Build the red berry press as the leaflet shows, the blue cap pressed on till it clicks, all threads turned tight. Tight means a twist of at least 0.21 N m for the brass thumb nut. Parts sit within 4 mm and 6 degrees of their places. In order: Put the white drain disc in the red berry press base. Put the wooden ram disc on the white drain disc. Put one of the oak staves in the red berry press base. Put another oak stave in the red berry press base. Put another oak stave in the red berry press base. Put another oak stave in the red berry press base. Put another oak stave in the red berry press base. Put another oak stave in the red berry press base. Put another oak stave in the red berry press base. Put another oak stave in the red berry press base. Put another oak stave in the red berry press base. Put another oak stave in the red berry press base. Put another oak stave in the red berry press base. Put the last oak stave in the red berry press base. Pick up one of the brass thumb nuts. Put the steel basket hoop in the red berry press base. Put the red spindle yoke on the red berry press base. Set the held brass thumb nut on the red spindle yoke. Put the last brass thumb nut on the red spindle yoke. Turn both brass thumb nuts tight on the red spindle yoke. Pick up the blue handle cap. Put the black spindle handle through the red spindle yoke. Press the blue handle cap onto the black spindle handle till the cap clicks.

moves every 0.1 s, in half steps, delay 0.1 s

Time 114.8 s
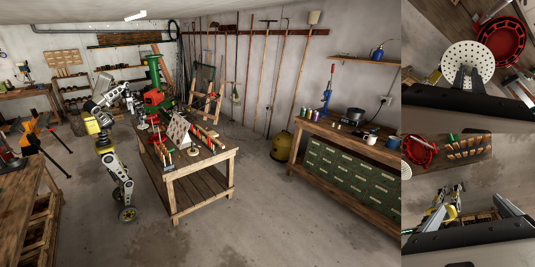C529 R352646614500600499551499414110e309613560 L335735720500600500587500451016e289650762

L583564490500502500500
L588560497500504500500
L591560500
L585560502499502498500
L566554502
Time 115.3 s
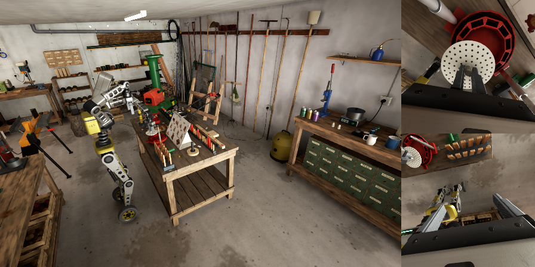C529 R352646614500600499551499414110e309613560 L358752717499600500586501449016e304667749

L542544505501502497500
L520526504
hold
hold
hold
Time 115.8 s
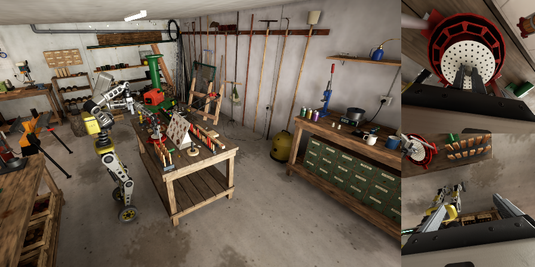C529 R352646614500600499551499414110e309613560 L366760718500600500585500448016e306673743

hold
hold
L501498502
hold
L503500501
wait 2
L499508509
